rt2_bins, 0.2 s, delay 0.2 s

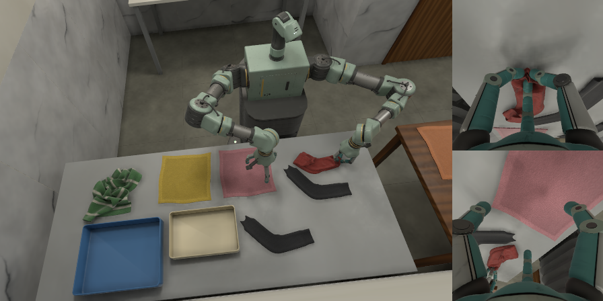R 453 -113 919, 0 0 -100, -100 -8 0, 129, tips 0 -73 147, 63 36 147, -63 36 147. L 412 291 816, 1 -12 -99, 82 57 -6, 11, tips 0 13 147, 13 -7 147, -11 -6 147. Base. Camera 956 -269 2029, -48 0 -88, 9 99 -5

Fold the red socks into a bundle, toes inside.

0 128 128 128 128 128 128 22 128 128 128 128 128 128 128 128 128 128 128 128 128 128 128 255 128 126 128 127 130 128 125 126 128 128 128 128
